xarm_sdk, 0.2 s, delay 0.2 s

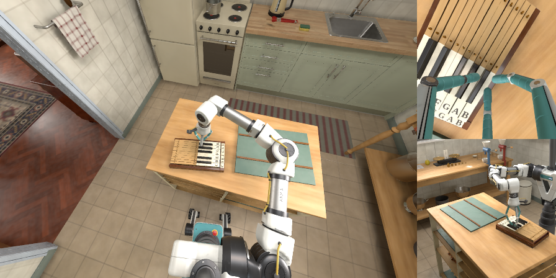R 606 94 96, 3 12 -99, 100 3 3, 23, tips 0 -21 199, 13 11 198, -13 10 198. Base. Camera 187 3 908, 47 5 -88, 10 -99 0
arm.set_servo_cartesian([606.0, 93.5, 95.9, 178.0, -6.7, 92.0])
arm.set_gripper_position(112)
arm.move_thumb(0.0, -20.6, 198.8)
arm.move_index(13.1, 10.6, 198.4)
arm.move_middle(-12.9, 10.0, 197.9)
base.move(0.0, 0.0, 0.0)

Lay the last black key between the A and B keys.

arm.set_servo_cartesian([580.1, 122.3, 170.5, 178.0, -6.7, 92.0])
arm.set_gripper_position(299)
arm.move_thumb(0.0, -40.3, 199.5)
arm.move_index(33.8, 19.2, 199.5)
arm.move_middle(-33.8, 19.9, 199.1)
